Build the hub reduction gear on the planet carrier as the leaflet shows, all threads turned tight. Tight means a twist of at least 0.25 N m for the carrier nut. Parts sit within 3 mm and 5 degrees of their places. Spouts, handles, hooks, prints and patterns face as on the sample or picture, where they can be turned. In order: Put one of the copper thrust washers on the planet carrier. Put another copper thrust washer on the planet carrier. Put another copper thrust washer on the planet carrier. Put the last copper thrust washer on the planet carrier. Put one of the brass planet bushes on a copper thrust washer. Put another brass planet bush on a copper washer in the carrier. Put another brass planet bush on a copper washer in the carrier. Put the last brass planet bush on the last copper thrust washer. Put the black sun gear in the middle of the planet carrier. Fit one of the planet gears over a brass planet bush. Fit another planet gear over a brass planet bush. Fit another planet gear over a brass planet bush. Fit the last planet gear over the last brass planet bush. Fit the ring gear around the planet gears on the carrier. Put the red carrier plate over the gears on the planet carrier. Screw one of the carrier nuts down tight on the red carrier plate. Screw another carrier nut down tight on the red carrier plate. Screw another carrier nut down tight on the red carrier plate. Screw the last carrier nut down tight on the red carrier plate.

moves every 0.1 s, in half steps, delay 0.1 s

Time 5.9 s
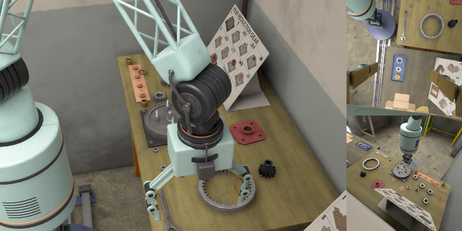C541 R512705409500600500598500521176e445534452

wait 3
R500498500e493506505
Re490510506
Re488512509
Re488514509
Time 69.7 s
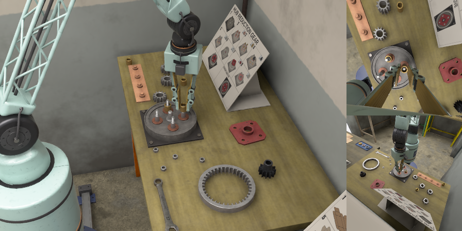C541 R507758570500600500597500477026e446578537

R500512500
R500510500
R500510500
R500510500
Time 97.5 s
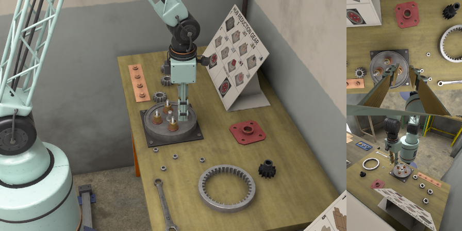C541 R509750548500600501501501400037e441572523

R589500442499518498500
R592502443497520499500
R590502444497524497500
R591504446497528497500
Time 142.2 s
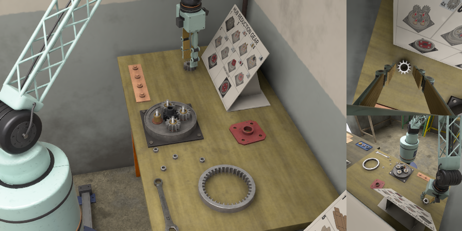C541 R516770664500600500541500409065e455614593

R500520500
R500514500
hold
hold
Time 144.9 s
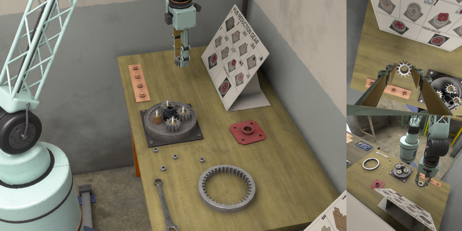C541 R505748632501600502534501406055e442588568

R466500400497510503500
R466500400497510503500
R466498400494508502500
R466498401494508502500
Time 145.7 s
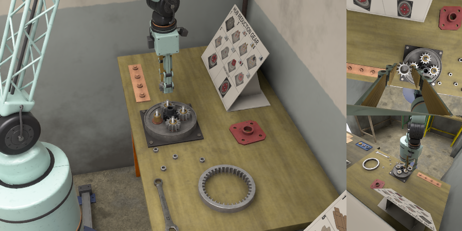C541 R490748588501600502522502403055e431573542

R467502403
R472516416496502501500
R477530434
R488536464
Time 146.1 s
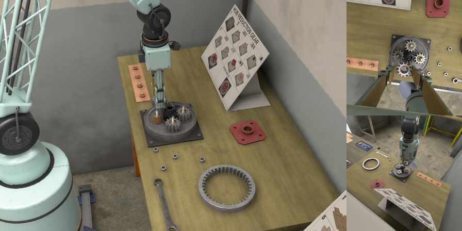C541 R483751568501600502520502402055e427568532

R496534489
R501522502
hold
hold
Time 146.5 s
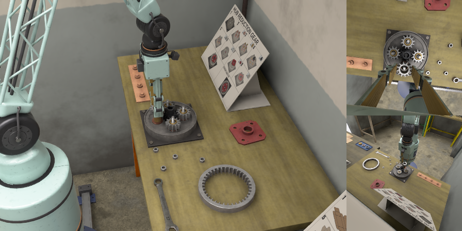C541 R482757565500600500520500402055e431570533

hold
R499500498
R500504500
R500508500
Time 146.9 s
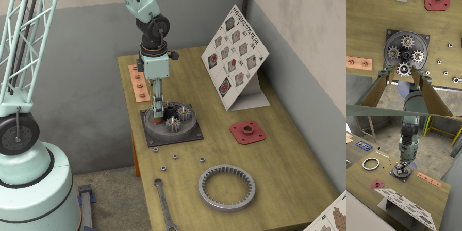C541 R482757565500600500520500402055e431570533

R500510500
R500510500
R500510500
R500508500
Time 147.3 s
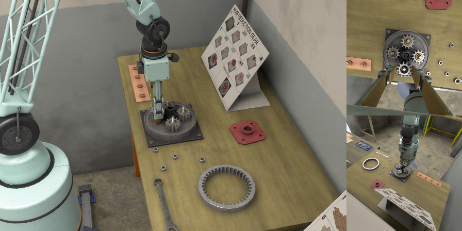C541 R482759565500600500520500402055e433571535

R500508500
R500508500
R500510500
R500510500
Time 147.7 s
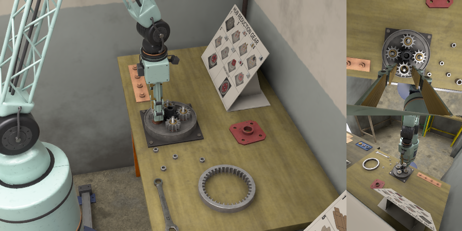C541 R482761565500600500520500402055e435572536

R500510500
R500508500
R500508500
R500510500
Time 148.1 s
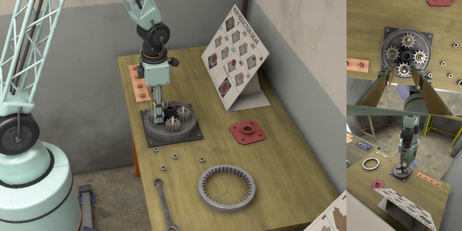C541 R482764565500600500520500402055e437574537

R500510500
R500508500
hold
hold
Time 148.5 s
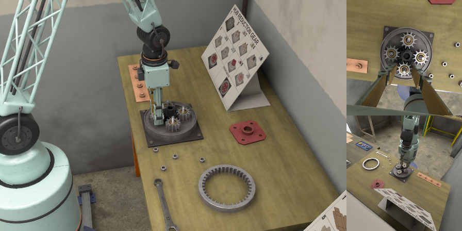C541 R482766565500600500520500402055e439575538

R500502500500498500510
hold
R500502500500500500500
hold
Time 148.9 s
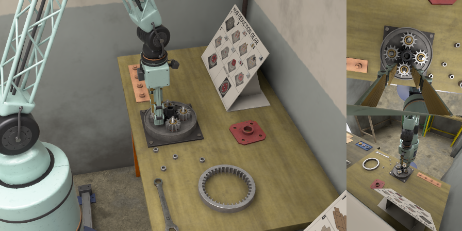C541 R482766565500600500521500402061e439575538

hold
hold
R500478500
R501452497
R510430488
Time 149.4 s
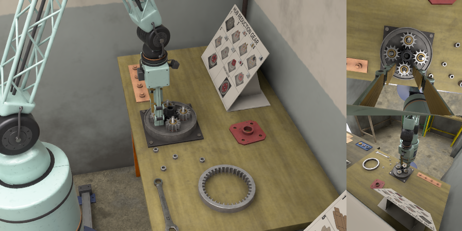C541 R482765565500600500521500402065e438574537

R522430474
R538452449500496500500
R556480429500494500500
R565498417498492501500
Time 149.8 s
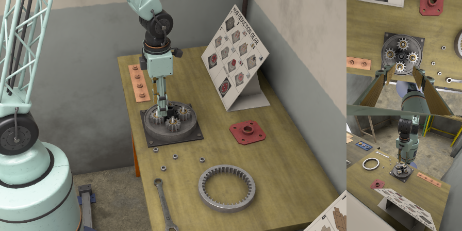C541 R487751559501600501522501403065e429568527

R564502415496490501500
R566502415497486499500
R566502415497482497500
R564500415495480498500
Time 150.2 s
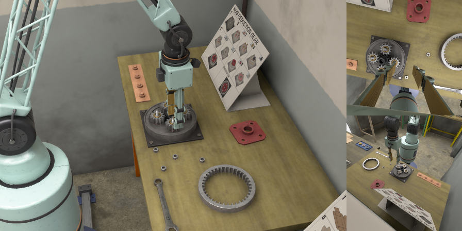C541 R501750541499600502530502405065e437570518

R564504415495480498500
R566508415495480498500
R564510415495482498500
R563522418495486498500
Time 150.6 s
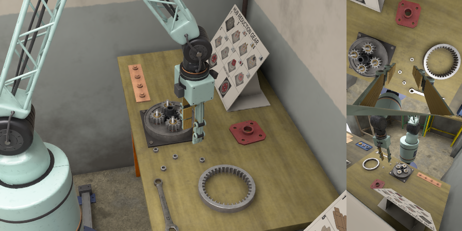C541 R515751523499600502544502410065e445573510

R558536422496490495500
R547552439496492495500
R533562457497494497500
R519558476495496498500
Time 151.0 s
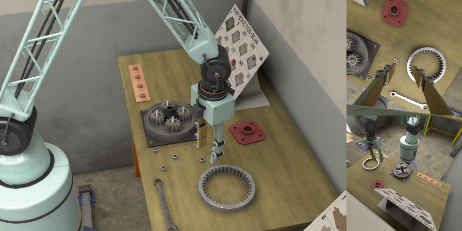C541 R528758507499600502552502415065e458579502

R506542489
R500520500
R500508500
hold
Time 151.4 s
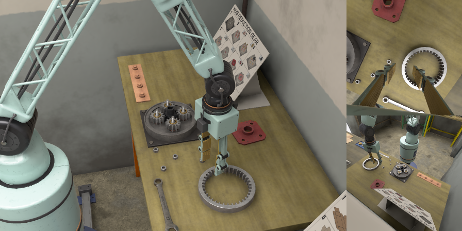C541 R530767504499600500554501416065e466584501

hold
R500514500500500500469
R500528500
R500534500
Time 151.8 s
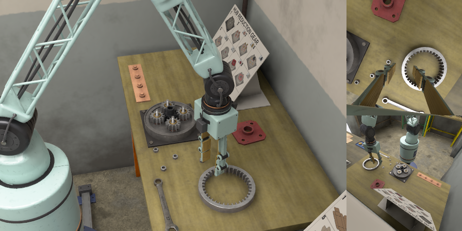C541 R530768504500600500554500416065e466584502

R498528501
R500520500
R500514500
hold
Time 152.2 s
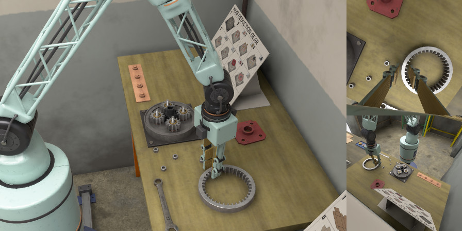C541 R530774504500600500554500416034e471588502

hold
hold
R502500499
hold
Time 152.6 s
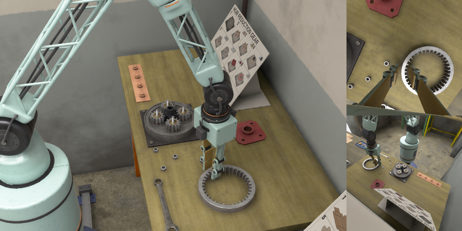C541 R530775504500600500554500416034e472588502

hold
R500500500500500500466
hold
hold
hold
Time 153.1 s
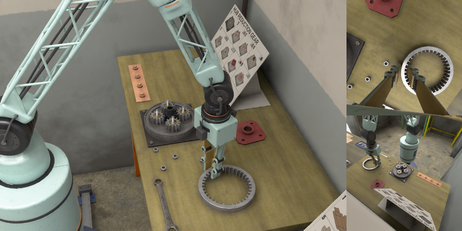C541 R530775504500600500554500416021e472588502

hold
hold
hold
hold
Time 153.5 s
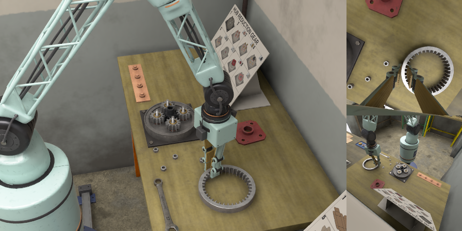C541 R530775504500600500554500416020e472588502

hold
hold
R500488500
R500472500
R500444500
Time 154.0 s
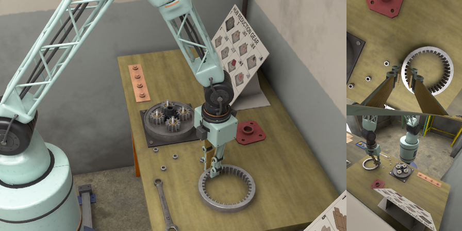C541 R530774504499600501554501416019e471588502

R501418497
R498388501491498493500
R493384509491496493500
R474406533491492493500
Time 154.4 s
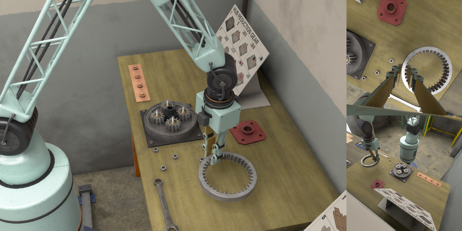C541 R529756505498600503554504416020e461581500

R460436558493490494500
R446462577494488496500
R444482582494486496500
R441492585494484496500
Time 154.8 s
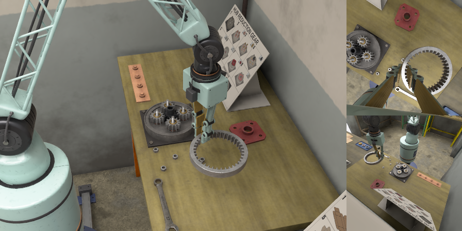C541 R520746518500600501561501420020e445572506

R442490582494482496500
R442490584496480495500
R442492584496480495500
R441490585495482493500
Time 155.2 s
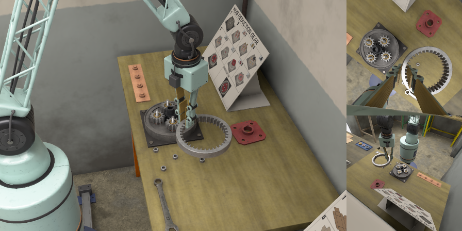C541 R507746537501600500572499430020e437569515

R440490583495482493500
R442490584496484495500
R442490584497488497500
R443490586497490497500
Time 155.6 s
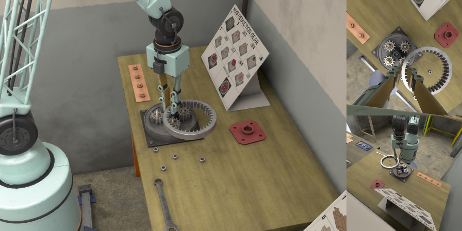C541 R494746555502600498580497440020e429567524

R442490584498490494500
R442494584
R446502577500496494500
R464522552
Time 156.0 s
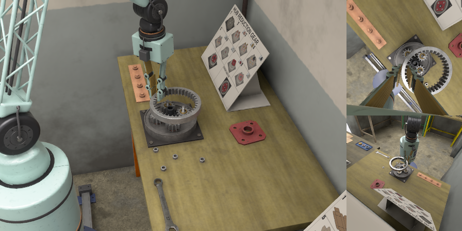C541 R481747574503600497583496444020e423567533

R482540526
R495540510
R500528500
R501510497
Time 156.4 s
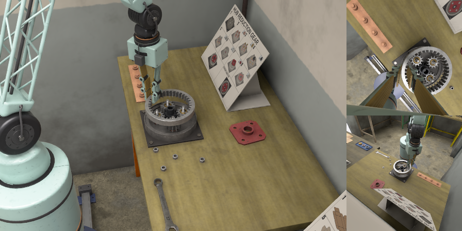C541 R477756580502600499584498445020e427570540

R501498497
hold
hold
R499490498493500492500
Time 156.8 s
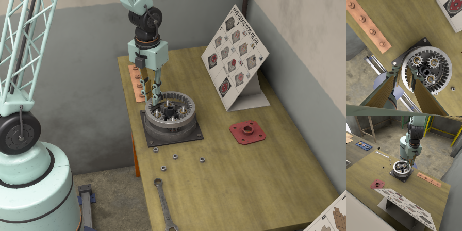C541 R477758579502600499584498445020e429572542

R499494498489500489500
R497498499489498487500
R497502499
R497502499
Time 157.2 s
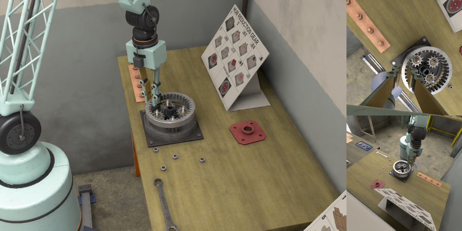C541 R477759579506600495584493446020e428572544

R499502498
R499500498
R500500500
R500500500
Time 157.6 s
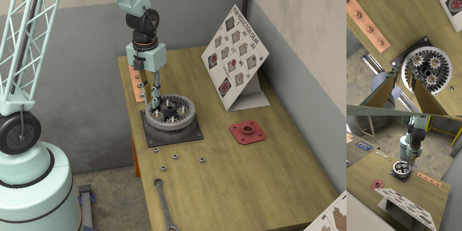C541 R477762579505600496584494446020e430573546

R499500498
R499500498495500491500
R500500500
R498500501
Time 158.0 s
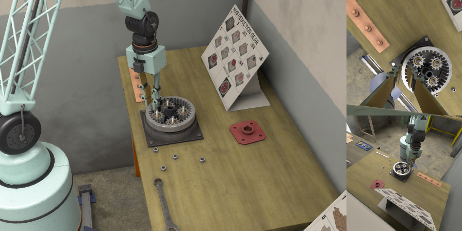C541 R477764579506600496584493446020e431574547

R499500498
R499500498
R499496498497500497500
R500494500499500498500
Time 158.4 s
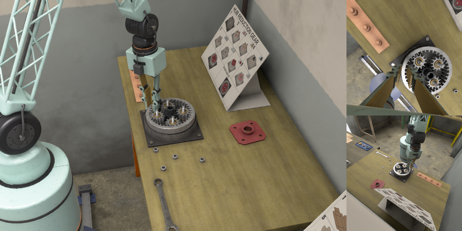C541 R477766579505600496584493446020e433576549

R502494499499500496500
hold
hold
hold
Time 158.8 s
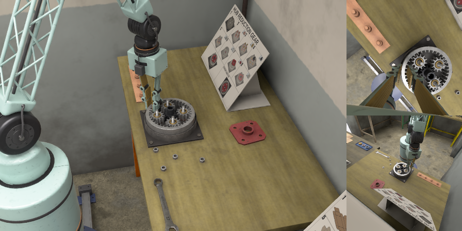C541 R477766579504600498584496446020e434576548

R500490500
hold
hold
hold
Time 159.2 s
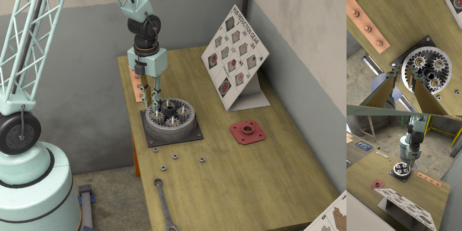C541 R477766580504600498584496446020e434576548

R500500500500500500510
R499500498500500500509
R499502498497500497500
hold
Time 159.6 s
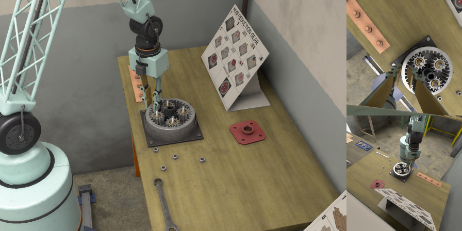C541 R477766579502600499584497445029e435576547

R501502497
hold
hold
hold
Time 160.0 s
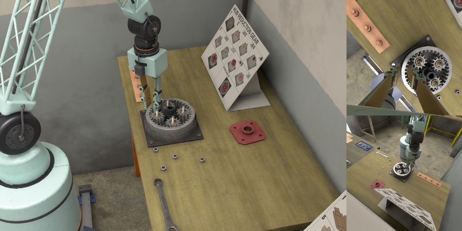C541 R477766579504600497584496445029e434576548

hold
R500498500
R502494499
R504492499
R504490499
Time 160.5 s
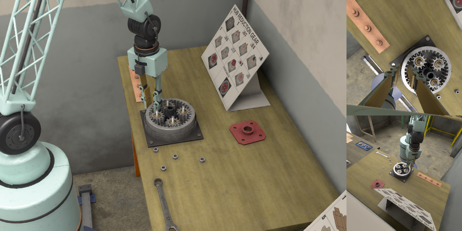C541 R477766579504600497584495445029e434576548

R502488499
R500488500
R500488500
R500488500
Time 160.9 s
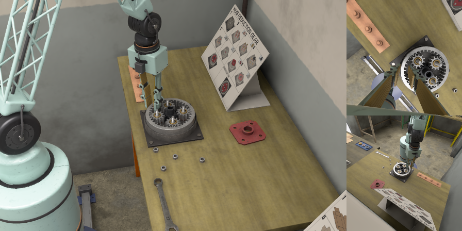C541 R477763579504600497584496445029e433574546

hold
hold
hold
hold
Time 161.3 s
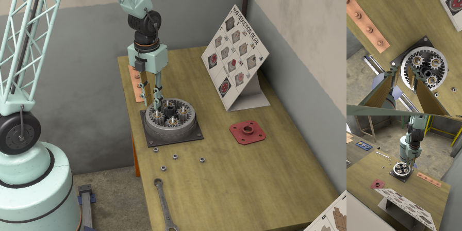C541 R477762579504600497584496445029e431574545

R500478500500500500526
R506454498
R529444491
R558454484500502500500
R584474479498508501500
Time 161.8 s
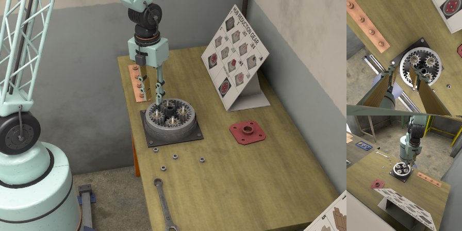C541 R480754578504600498584495445049e427570540

R598492475500512500500
R603502473500514500500
R603500471499518498500
R603502473499522498500
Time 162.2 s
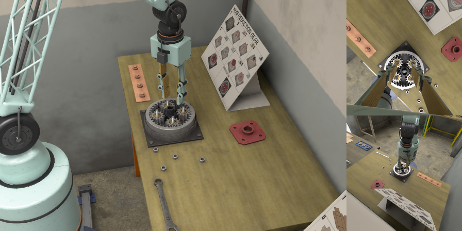C541 R500750573502600498579497439055e436573536

R603504473501526497500
R603502471501530497500
R603500471501534497500
R603502473500534496500
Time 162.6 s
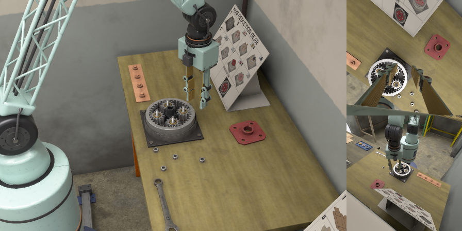C541 R522750567500600499566499425055e450579534

R603504473499530496500
R601508474499528498500
R601514474501524497500
R598524475500520496500
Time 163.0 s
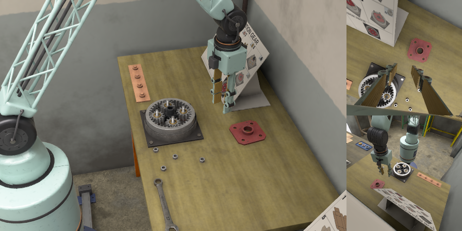C541 R545751562499600499546500411055e464587531

R594538477500516496500
R572556481500512496500
R548566486500508496500
R524560495
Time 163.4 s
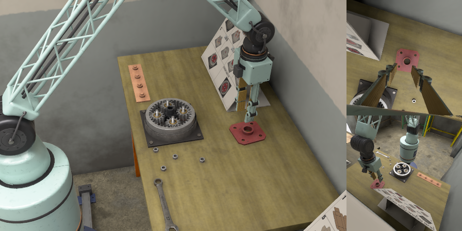C541 R564758557498600500535501406055e479598530

R508544499
R500520500
R498508501499500496500
hold
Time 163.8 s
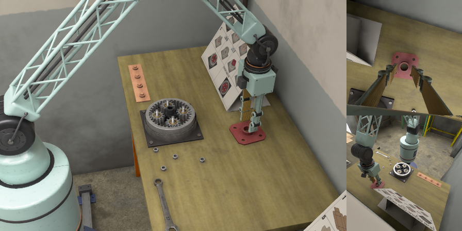C541 R567768556499600500534501406055e485603531

hold
R500520500
R500536500
R500538500
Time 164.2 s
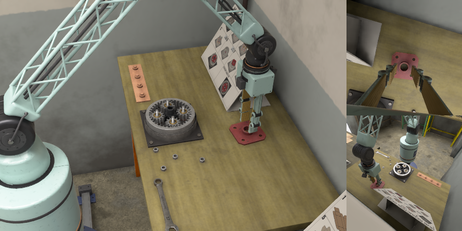C541 R567769556500600500534500406055e485604531

R500520500
R500510500
R500504500
hold
